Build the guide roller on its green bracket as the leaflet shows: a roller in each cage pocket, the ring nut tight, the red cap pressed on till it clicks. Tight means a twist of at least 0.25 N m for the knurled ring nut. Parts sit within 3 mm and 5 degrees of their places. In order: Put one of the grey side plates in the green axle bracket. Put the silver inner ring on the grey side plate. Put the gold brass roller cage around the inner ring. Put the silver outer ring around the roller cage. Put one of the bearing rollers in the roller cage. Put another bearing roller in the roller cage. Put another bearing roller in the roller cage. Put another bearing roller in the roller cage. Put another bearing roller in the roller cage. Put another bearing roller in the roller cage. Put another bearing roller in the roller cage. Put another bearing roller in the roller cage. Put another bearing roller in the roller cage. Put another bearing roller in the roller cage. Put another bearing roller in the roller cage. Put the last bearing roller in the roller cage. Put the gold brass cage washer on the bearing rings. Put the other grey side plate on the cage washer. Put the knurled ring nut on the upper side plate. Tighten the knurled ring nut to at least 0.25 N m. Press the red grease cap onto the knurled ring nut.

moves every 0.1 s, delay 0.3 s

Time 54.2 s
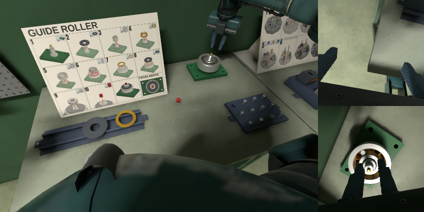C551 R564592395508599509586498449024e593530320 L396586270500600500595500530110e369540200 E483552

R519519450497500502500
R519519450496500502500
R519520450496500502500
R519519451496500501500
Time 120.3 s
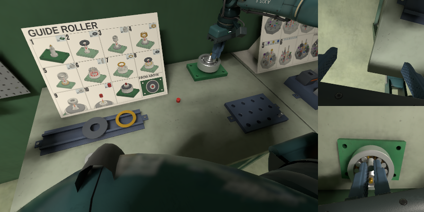C551 R560597389502600499413501451011e589531322 L396586270500600501595500530110e369540200 E483552

R498515501
R499517500
R500514500
R500509500
R500505500500500500513
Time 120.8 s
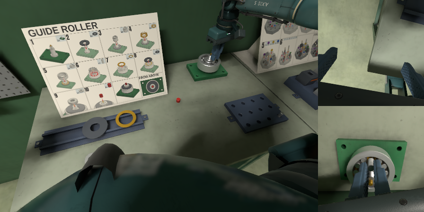C551 R560600390502600499413501451011e589532322 L396586270500600501595500530110e369540200 E483552

R500502500
hold
hold
hold
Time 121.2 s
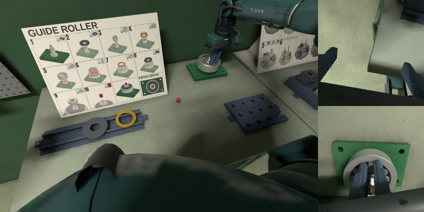C551 R560604390502600499413501451019e589534323 L396586270500600501595500530110e369540200 E483552

hold
R502488499501500501500
R504476496
R512474486502500501500
R521482476504500502500e537489474
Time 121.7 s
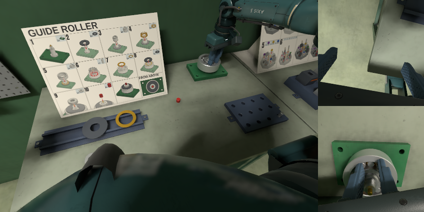C551 R560604389502600499413501451024e589534323 L396586270500600500595500530110e369540200 E483552

R529495467504500503500
R532505462504500503500
R533512460504500502500
R533514460505500502500
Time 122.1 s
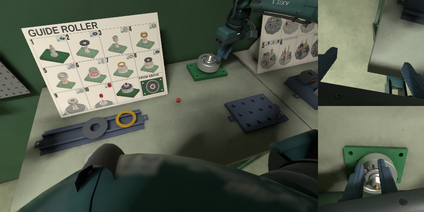C551 R566595383499600504413501451024e598530316 L396586270500600500595500530110e369540200 E483552

R534514460504500503500
R534514461504500503500
R534514461504500503500
R533514460504500502500
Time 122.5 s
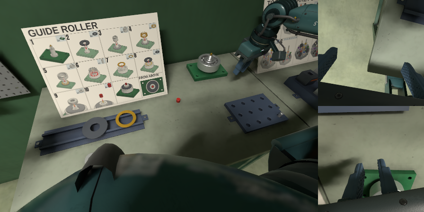C551 R580600366495599511413501451024e617535297 L396586270500600500595500530110e369540200 E483552

R534513460504500502500e513526441
R534511461505500503500
R533510461505500503500
R532509462504500502500
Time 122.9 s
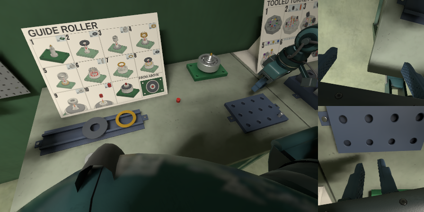C551 R594606349492598517413501451024e628544274 L396586270500600500595500530110e369540200 E483552

R526507470503500502500e495513456
R517504480e495510472
R509502490e497506486
R503500496500500500500
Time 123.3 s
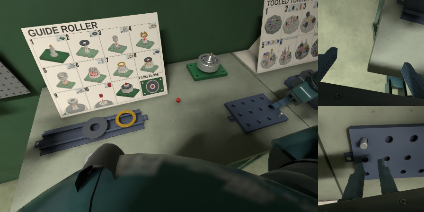C551 R608609333488596524413501451024e630553248 L396586270500600501595500530110e369540200 E483552

hold
R500500501
R500502501
R500508500
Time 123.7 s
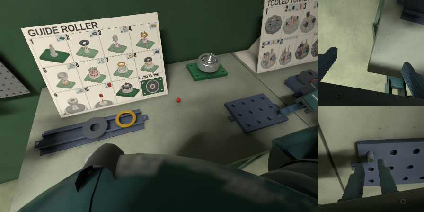C551 R612610329487596525413501451024e628556241 L396586270500600501595500530110e369540200 E483552

R499514499
R499513500
R500508500500500500485
R500504500
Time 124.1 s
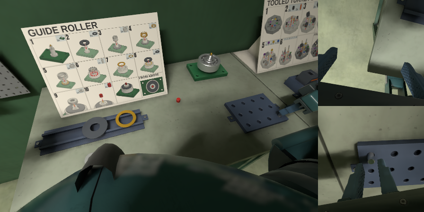C551 R612612329487596525413501451024e628556241 L396586270500600501595500530110e369540200 E483552

R500502500
hold
R500501500500500500497
R500501500500500500497
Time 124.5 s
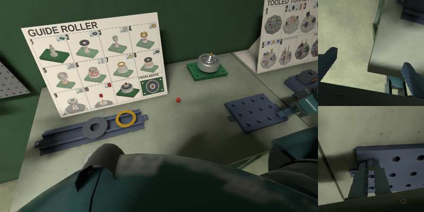C551 R611615329487596525413501451011e628556241 L396586270500600501595500530110e369540200 E483552

hold
R500499500
R499488502
R496475506e501499506
R487468518e503498521
R478468530
R472473539
R469478542
